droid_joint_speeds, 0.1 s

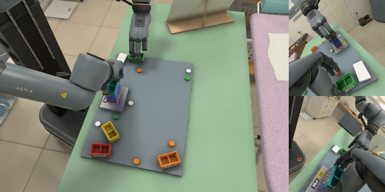R joints 90 61 -121 96 -26 43 74, 472 -99 95, 3 1 -100, -34 94 0, 53, tips 17 12 123, 27 81 124, 6 81 124, -14 43 56. L joints 19 61 -45 129 57 -53 -4, 444 102 68, 1 0 -100, -43 90 0, 49, tips 17 -14 123, 27 -79 125, 6 -80 124, -13 -40 66. Torso joints 728. Base. Camera 800 -404 674, -30 46 -83, 86 52 -2

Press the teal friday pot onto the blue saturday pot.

[0.00, 0.01, 0.00, 0.01, 0.00, 0.00, -0.01, 0.43, 0.002, -0.012, 0.001, 0.001, 0.010, 0.002, 0.000, 0.000, 0.000, 0.000, 0.000, 0.000, 0.00, 0.00, 0.00, 0.00, -0.01, 0.00, 0.01, 0.49, 0.000, 0.000, 0.000, 0.000, 0.000, 0.000, 0.000, 0.000, 0.000, 0.000, 0.000, 0.000, 0.000, 0.000, 0.000, 0.00]
